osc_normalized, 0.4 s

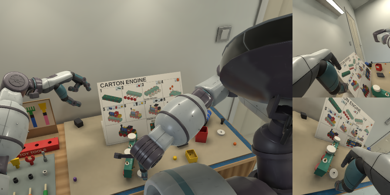R 514 108 52, -1 -1 -100, 87 -49 0, 35, tips 21 20 153, 22 96 155, 8 54 92. L 773 304 286, 2 -61 -80, -55 66 -51, 34, tips 22 -20 153, 21 -96 154, 9 -54 93. Base. Camera -66 326 822, 78 -28 -56, -33 -94 2

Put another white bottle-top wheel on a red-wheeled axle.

[0.035, 0.085, -0.093, 0.001, 0.000, -0.019, 0.41, 0.000, 0.000, 0.000, 0.000, 0.000, 0.000, 0.000, 0.000, 0.000, 0.000, 0.000, 0.000, 0.000, 0.000, 0.000, 0.42, 0.000, 0.000, 0.000, 0.000, 0.000, 0.000, 0.000, 0.000, 0.000, 0.000, 0.000, 0.000]
